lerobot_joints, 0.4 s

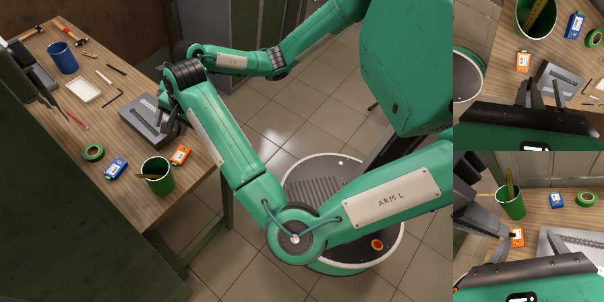R joints 32 14 -20 98 -130 79 154, 676 -84 85, 40 63 -66, 83 -55 -2, 77. L joints 66 10 -63 86 -123 95 117, 643 -47 120, 19 -17 -97, 77 -58 26, 10. Torso joints 607. Base. Camera 576 446 722, -6 -55 -83, -99 15 -2
{"right_j1.pos": 31.7, "right_j2.pos": 14.5, "right_j3.pos": -19.9, "right_j4.pos": 97.7, "right_j5.pos": -129.6, "right_j6.pos": 79.1, "right_j7.pos": 153.7, "right_grip.pos": 70, "left_j1.pos": 65.8, "left_j2.pos": 10.2, "left_j3.pos": -62.9, "left_j4.pos": 86.0, "left_j5.pos": -122.9, "left_j6.pos": 94.9, "left_j7.pos": 117.0, "left_grip.pos": 9, "t1.pos": 606.9, "forward.pos": 0.0, "left.pos": 0.0, "turn_left.pos": 0.0}

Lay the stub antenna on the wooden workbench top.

{"right_j1.pos": 39.3, "right_j2.pos": 12.9, "right_j3.pos": -20.6, "right_j4.pos": 86.2, "right_j5.pos": -129.8, "right_j6.pos": 78.7, "right_j7.pos": 151.0, "right_grip.pos": 68, "left_j1.pos": 64.3, "left_j2.pos": 17.5, "left_j3.pos": -67.1, "left_j4.pos": 97.3, "left_j5.pos": -124.8, "left_j6.pos": 82.8, "left_j7.pos": 90.0, "left_grip.pos": 6, "t1.pos": 606.9, "forward.pos": -0.1, "left.pos": -0.1, "turn_left.pos": 0.0}
